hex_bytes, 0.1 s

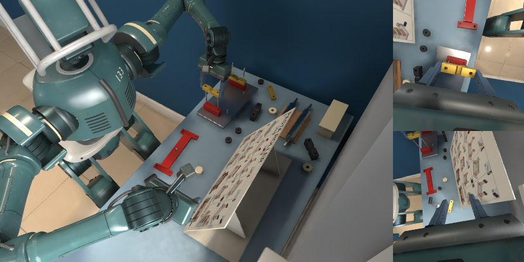R -71 672 312, 28 82 50, 83 5 -55, 50. L 3 798 797, -13 98 -13, -79 -3 62, 75. Base. Camera 950, -5 80 60, 100 7 0

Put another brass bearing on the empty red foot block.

8008008008008008008AD8007FE80F80080080069D800800800
